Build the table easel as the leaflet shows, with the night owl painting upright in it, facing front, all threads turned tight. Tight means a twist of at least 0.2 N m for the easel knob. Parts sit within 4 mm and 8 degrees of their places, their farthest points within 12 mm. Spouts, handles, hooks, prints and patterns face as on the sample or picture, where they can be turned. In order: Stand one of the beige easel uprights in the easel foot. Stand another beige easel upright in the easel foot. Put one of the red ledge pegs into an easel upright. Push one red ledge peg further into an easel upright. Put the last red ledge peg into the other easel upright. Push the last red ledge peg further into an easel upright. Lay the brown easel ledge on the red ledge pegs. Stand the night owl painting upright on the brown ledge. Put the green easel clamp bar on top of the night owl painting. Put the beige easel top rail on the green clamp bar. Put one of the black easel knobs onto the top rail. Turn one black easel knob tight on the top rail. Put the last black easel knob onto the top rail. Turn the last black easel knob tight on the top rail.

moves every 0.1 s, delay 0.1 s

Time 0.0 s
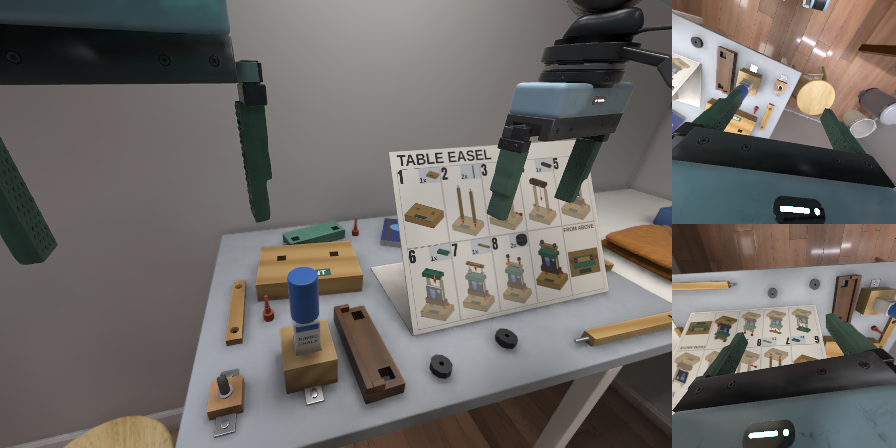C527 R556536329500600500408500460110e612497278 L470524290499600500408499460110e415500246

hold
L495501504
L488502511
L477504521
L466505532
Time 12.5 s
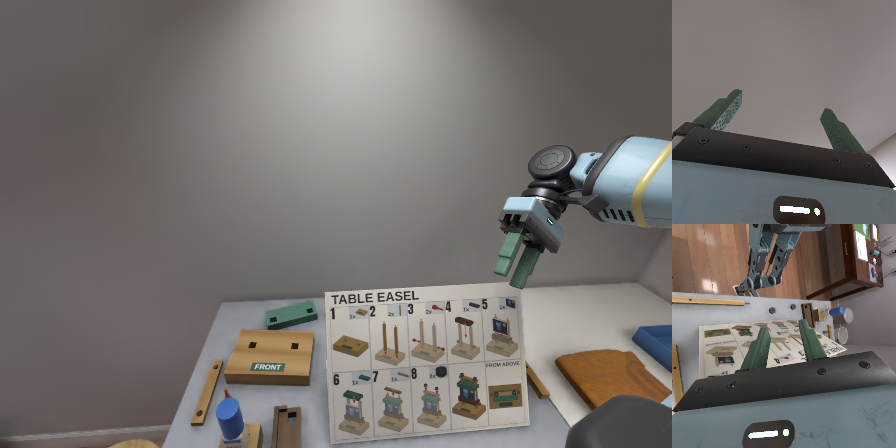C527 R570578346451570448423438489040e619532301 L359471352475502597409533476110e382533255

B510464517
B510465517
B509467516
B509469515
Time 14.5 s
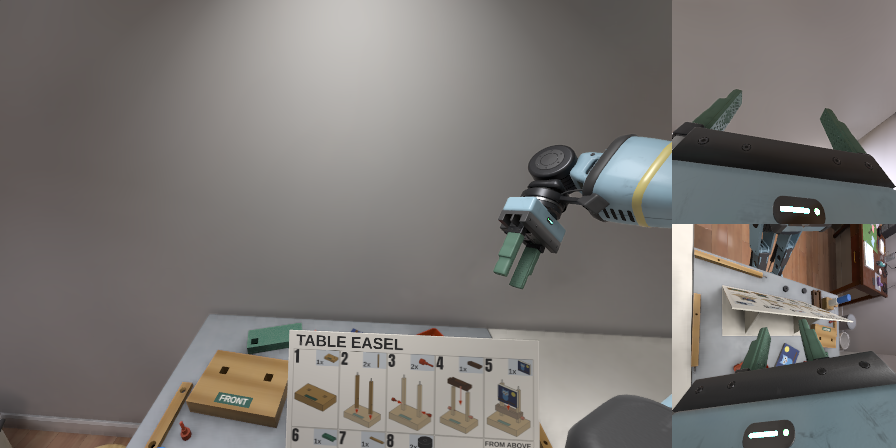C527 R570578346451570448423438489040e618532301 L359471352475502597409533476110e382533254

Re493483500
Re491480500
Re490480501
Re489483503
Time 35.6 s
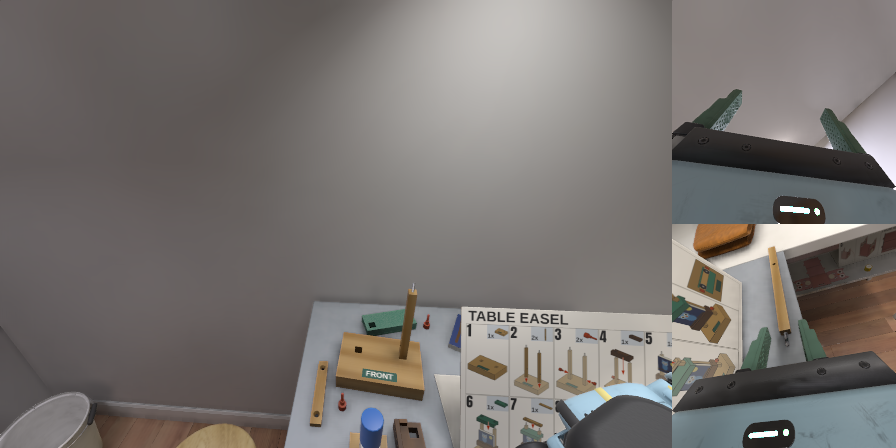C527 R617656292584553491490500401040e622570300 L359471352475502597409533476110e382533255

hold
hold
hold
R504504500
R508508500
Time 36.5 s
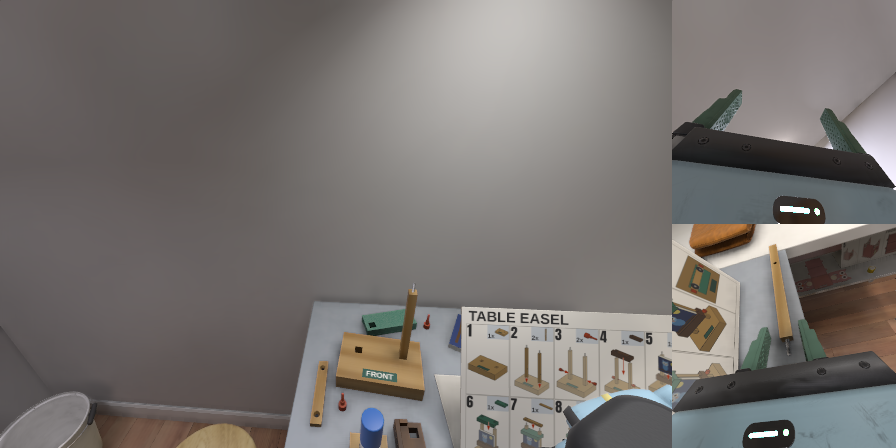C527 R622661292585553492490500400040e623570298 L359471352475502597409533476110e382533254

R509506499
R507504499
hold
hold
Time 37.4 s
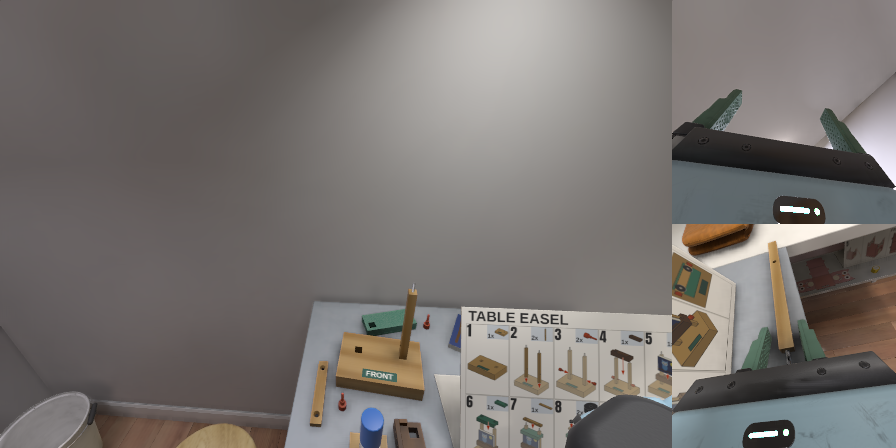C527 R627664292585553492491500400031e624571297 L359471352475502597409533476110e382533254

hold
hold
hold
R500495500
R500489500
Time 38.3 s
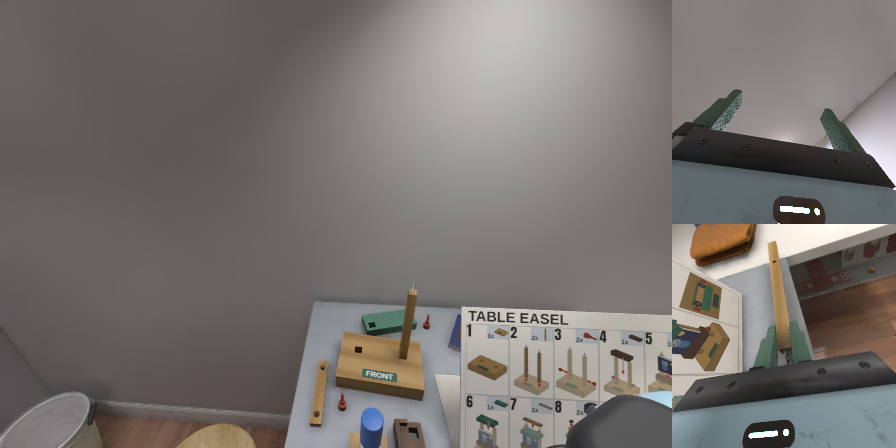C527 R626656292584554491487503401017e627565292 L359471352475502597409533476110e382533254

R480477511517522498500
R476479513519524498500
R473480514520524497500
R470479514521524496500
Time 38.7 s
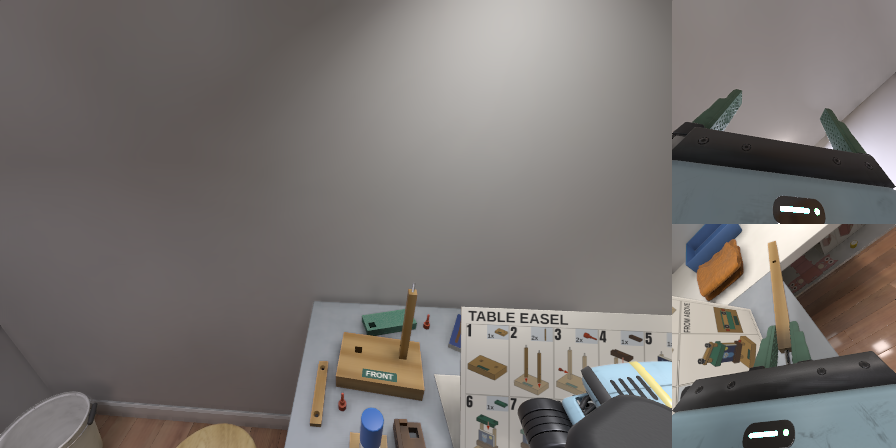C527 R618645296580556479459526413017e628562291 L359471352475502597409533476110e382533254

R467479515521524495500
R466479516520523495500
R467480516518521495500e488498519
R469482514516519496500e485492522
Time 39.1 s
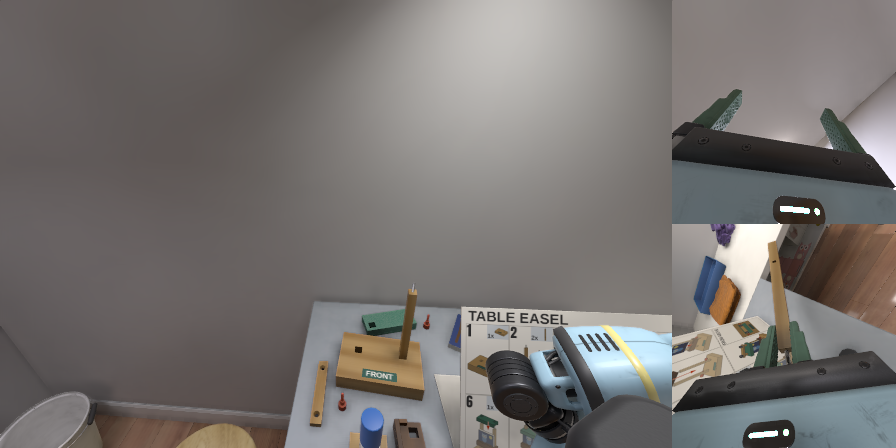C527 R604636303574559469435552445017e625563297 L359471352475502597409533476110e382533255

R469481515516518495500e482489524
R464479517518520494500e478488526
R457476521521522493500e473486529
R453475523521523493500e469485530
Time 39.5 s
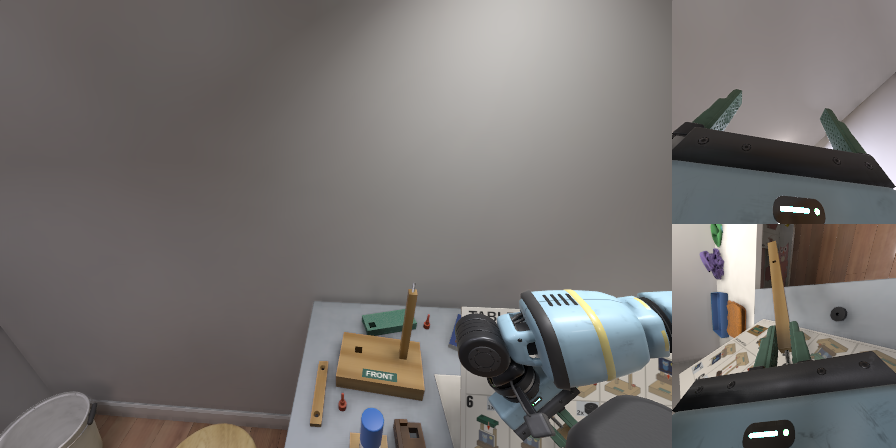C527 R589628310569563464429567480017e617559307 L359471352475502597409533476110e382533254

R452475524521523492500e465483530
R451475526522523492500e460477529
R450475528522522492500e458475526
R449476529522522492500e454471523
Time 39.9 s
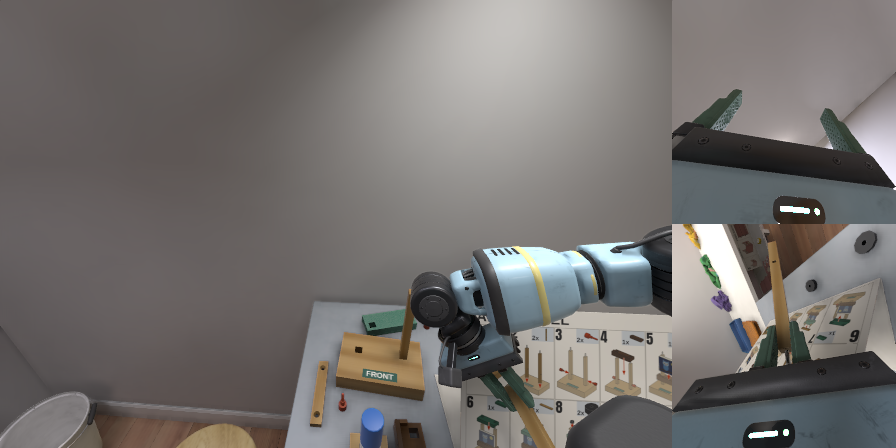C527 R569617320564567462438574527017e602551320 L359471352475502597409533476110e382533254

R449478531523522492500e452473519
R449479534523522493500e453479515
R449480537523521494500e453483512
R451483539523520494500e449481509
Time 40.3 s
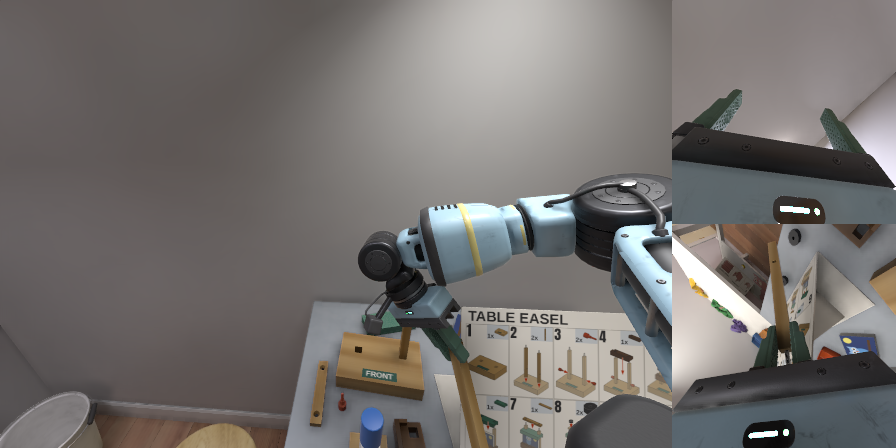C527 R546607334560573466462563568017e582540329 L359471352475502597409533476110e382533254

R452485542524520494500e447480505
R455488546525520496500e449486502
R459492549526520497500e452496501
R465497552525519499500e455504500
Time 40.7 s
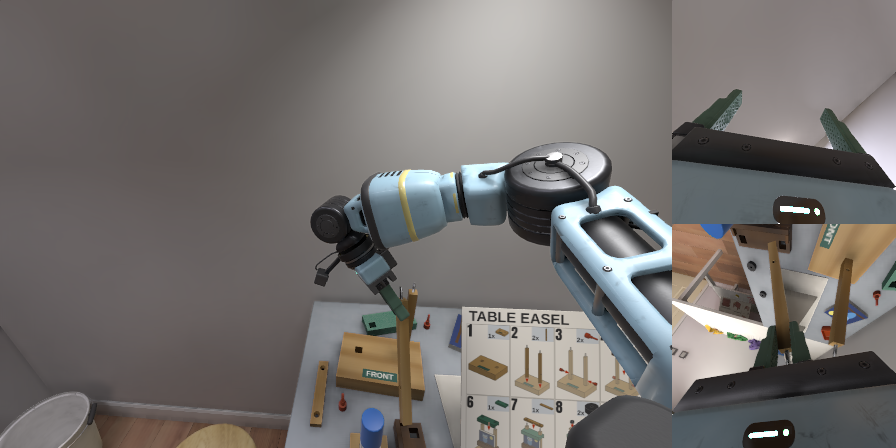C527 R526600352556579475491536593017e560533331 L359471352475502597409533476110e382533254

R472502550523516499500e459509499
R482503540518511500500e470510499
R490504526511507500500e481508498
R498502513505503501500e493504500
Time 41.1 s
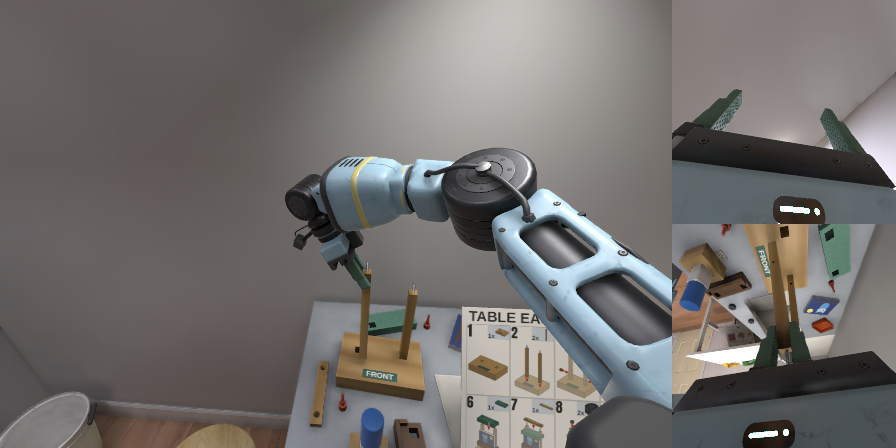C527 R513599371553584488515504599017e542535331 L359471352475502597409533476110e382533254

hold
hold
hold
hold
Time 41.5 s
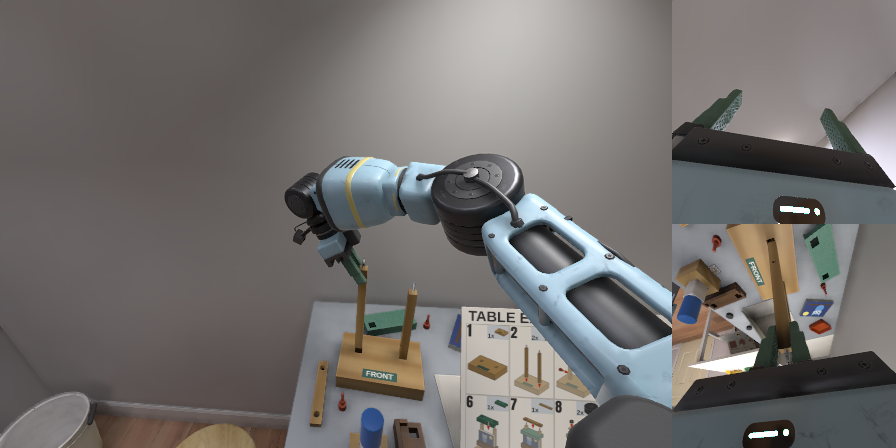C527 R512600375552585490518500598017e541536331 L359471352475502597409533476110e382533254

R500504499500500499500
R499507498
R499509498
R500508499501499500500
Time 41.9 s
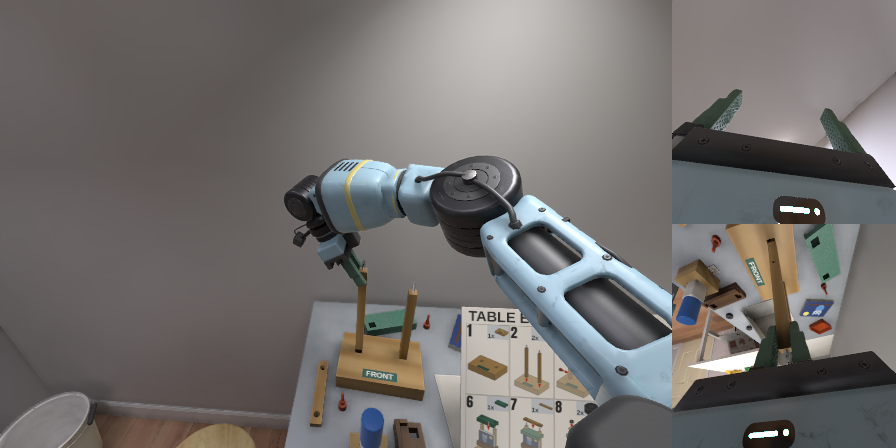C527 R512602374552585490518500598017e540537331 L359471352475502597409533476110e382533254

R500508500
R500506500
R500506501
R500504501
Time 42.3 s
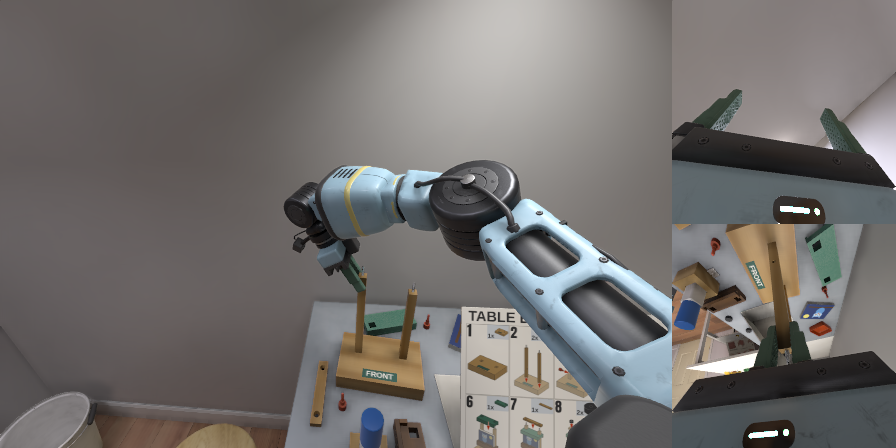C527 R512605374552585491517499599017e541539331 L359471352475502597409533476110e382533255

hold
hold
hold
R501504500
R501507501
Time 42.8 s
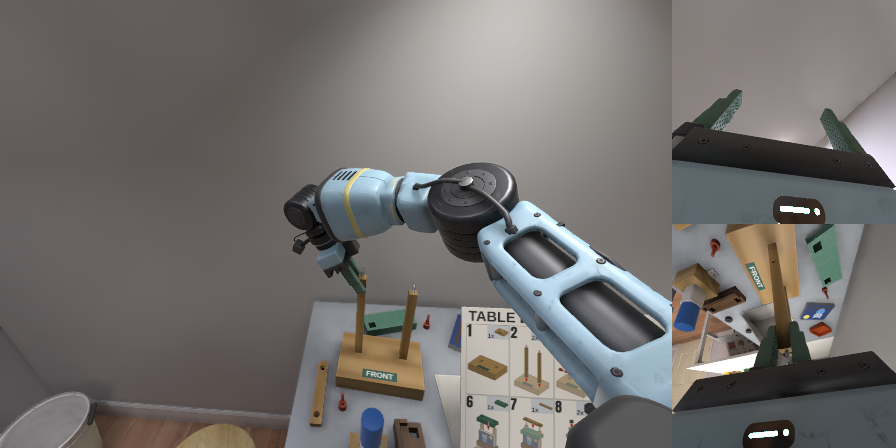C527 R511605374552585491517500599017e540539331 L359471352475502597409533476110e382533255

R501510501
R500511501
R500512500
R501513500
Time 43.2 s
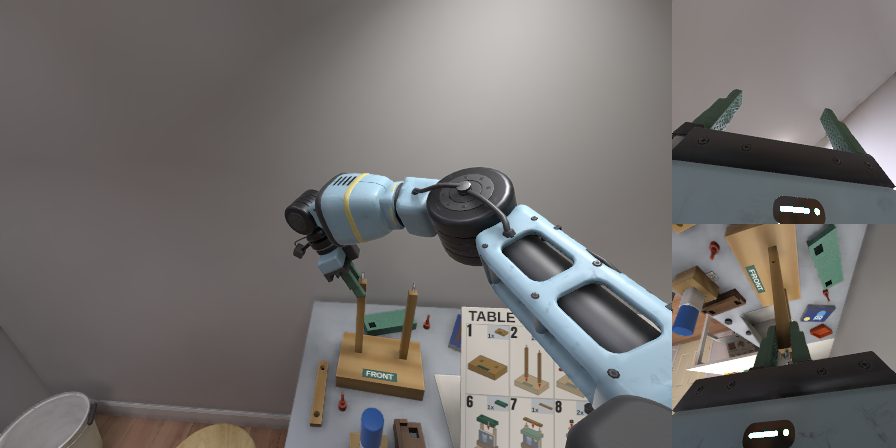C527 R512609374552585491517500599017e540541332 L359471352475502597409533476110e382533255

R501514501500500500500
R501513501
R500513500
R501515501
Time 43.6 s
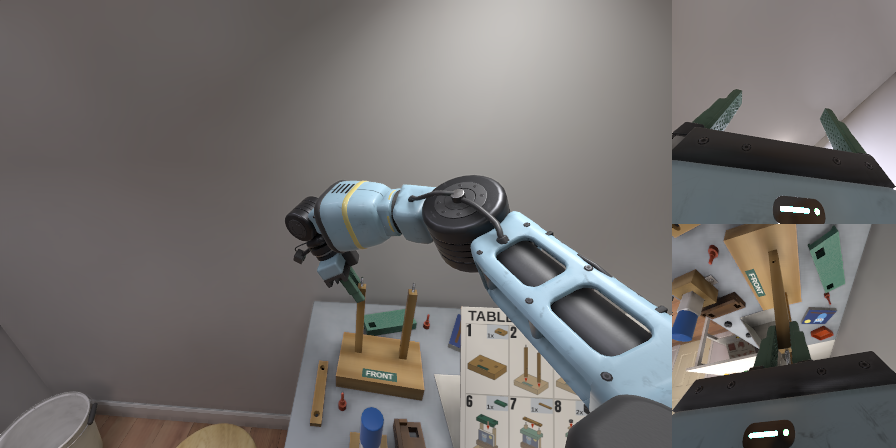C527 R511612375553585491517500599017e539544332 L359471352475502597409533476110e382533255

R501516501
hold
hold
hold
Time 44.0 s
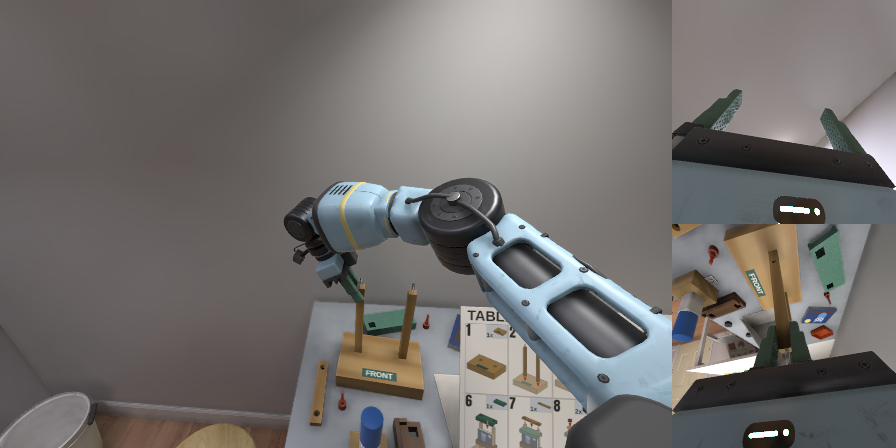C527 R511612375553584491517499598017e538544332 L359472353475502597409533476110e382533256

hold
R503509501
R503503501
R502502500e504494500
R501501500
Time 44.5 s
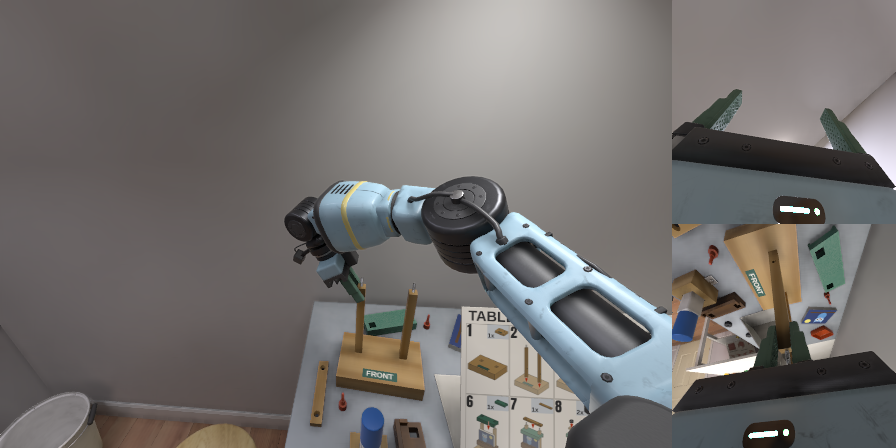C527 R512612374553584491517500599017e540543332 L359472352475502597409533476110e382533255

hold
hold
R501501500500500500519
hold
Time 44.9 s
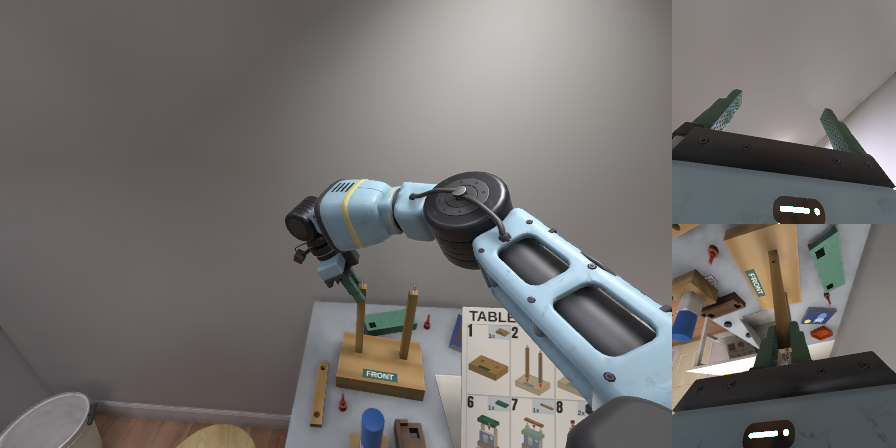C527 R512612374552585491517500599017e540542331 L359471352475502597409533476110e382532254

hold
hold
hold
hold
hold
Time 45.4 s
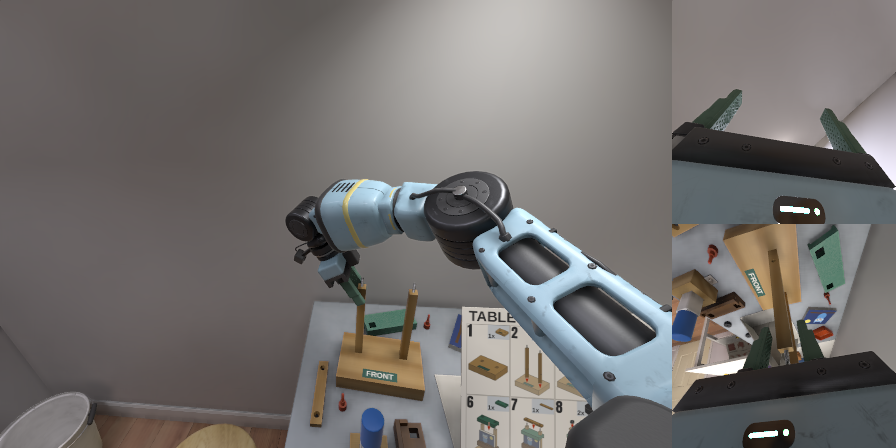C527 R512612374552585491517500599036e540542331 L359471352475502597409533476110e382532254

hold
R500502500
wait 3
R497497501
R494492501
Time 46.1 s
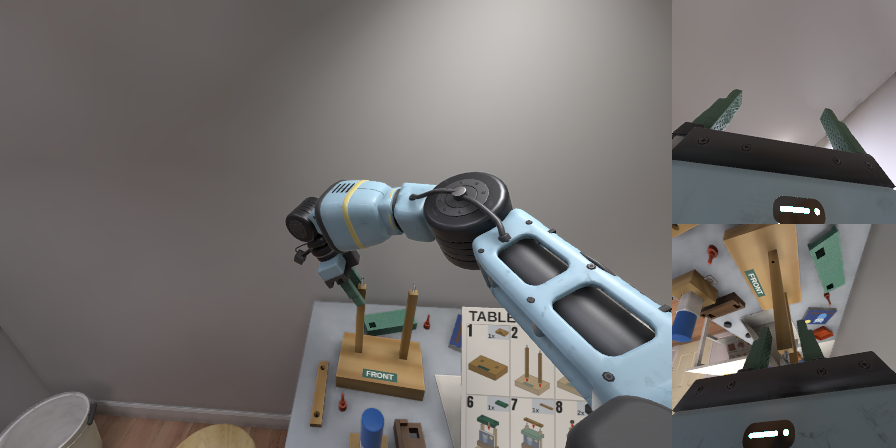C527 R512612374552585491517500599036e540542331 L359471352475502597409533476110e382533254

R489487500499497500500
R485485499497494500500
R484495496493487499500
R486508493489479499500
